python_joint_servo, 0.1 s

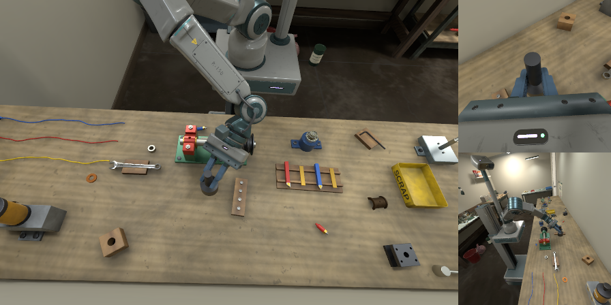R joints 51 58 65 127 -133 73 -56, 606 -95 119, 69 -43 -58, -53 -85 1, 23. Torso joints 576. Camera 807 -51 658, -48 1 -88, -5 100 4
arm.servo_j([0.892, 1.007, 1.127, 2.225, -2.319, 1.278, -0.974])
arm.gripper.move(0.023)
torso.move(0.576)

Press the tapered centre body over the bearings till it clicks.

arm.servo_j([0.820, 0.984, 1.175, 2.292, -2.261, 1.359, -0.929])
arm.gripper.move(0.000)
